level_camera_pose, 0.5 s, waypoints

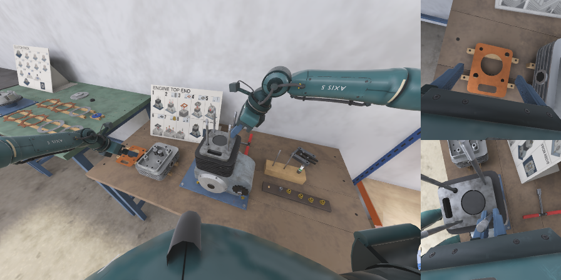R 81 319 381, -40 91 14, 33 0 94, 11. L -425 521 477, 17 87 47, 94 1 -35, 110. Base. Head -7 43. Camera 582, 0 68 73, 100 0 0
R520580345460591514533500594011 L394630369517587547594501465110 B500500500 E500500

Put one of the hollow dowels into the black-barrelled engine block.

R520580345460591514533500594024 E501500
